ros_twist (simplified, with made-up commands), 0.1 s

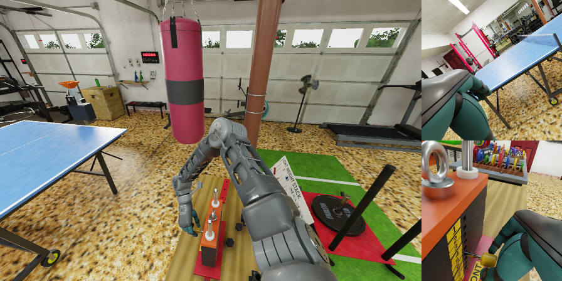R 264 -492 106, -42 5 -91, 12 99 0, 14, tips 15 27 124, 15 67 126, 7 43 68, -10 41 60. L 499 341 366, 39 -1 -92, -92 0 -39, 96, tips 15 12 123, 21 -106 124, 4 -106 125, -13 -107 122. Base. Head -85 30. Camera 168 -90 803, 7 -86 -50, -100 -9 0

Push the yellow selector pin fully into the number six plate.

right_twist: {linear: {x: 0.064, y: -0.014, z: 0.000}, angular: {x: -0.01, y: 0.09, z: 0.00}}
right_gripper: {position: 0.014}
right_thumb: {thumb_x: 0.000, thumb_y: 0.000, thumb_z: 0.000}
right_index: {index_x: 0.000, index_y: 0.000, index_z: 0.000}
right_middle: {middle_x: -0.010, middle_y: 0.011, middle_z: 0.009}
right_ring: {ring_x: 0.000, ring_y: 0.002, ring_z: 0.013}
left_twist: {linear: {x: 0.000, y: 0.000, z: 0.000}, angular: {x: 0.00, y: 0.00, z: 0.00}}
left_gripper: {position: 0.096}
left_thumb: {thumb_x: 0.000, thumb_y: 0.000, thumb_z: 0.000}
left_index: {index_x: 0.000, index_y: 0.000, index_z: 0.000}
left_middle: {middle_x: 0.000, middle_y: 0.000, middle_z: 0.000}
left_ring: {ring_x: 0.000, ring_y: 0.000, ring_z: 0.000}
cmd_vel: {linear: {x: 0.000, y: 0.000}, angular: {z: 0.00}}
head: {pan: 0.00, tilt: 0.00}
